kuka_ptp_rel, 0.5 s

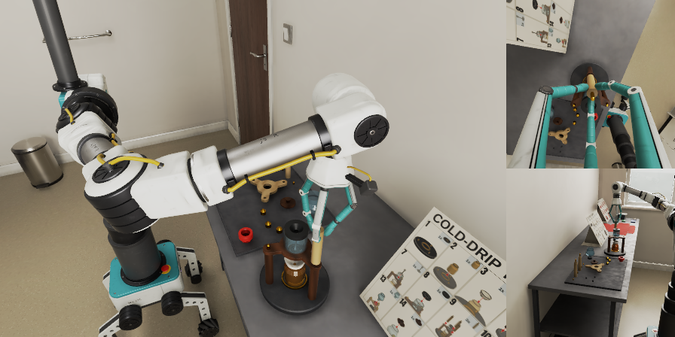R joints 119 77 -99 67 -91 107 4, 490 -604 1018, -3 1 -100, -97 25 3, 16, tips 0 -11 198, 13 9 199, -14 9 199. Torso joints 288. Base. Camera 230 -982 1497, 25 78 -57, 94 -34 -5

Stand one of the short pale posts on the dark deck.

PTP_REL {A1 -0.42, A2 0.19, A3 -0.05, A4 0.18, A5 0.07, A6 -0.47, A7 0.01}
GRIP(9.0)
SET_thumb({thumb_x 0.0, thumb_y -11.6, thumb_z 4.0})
SET_index({index_x 22.4, index_y 8.4, index_z 8.7})
SET_middle({middle_x -22.6, middle_y 9.3, middle_z 9.6})
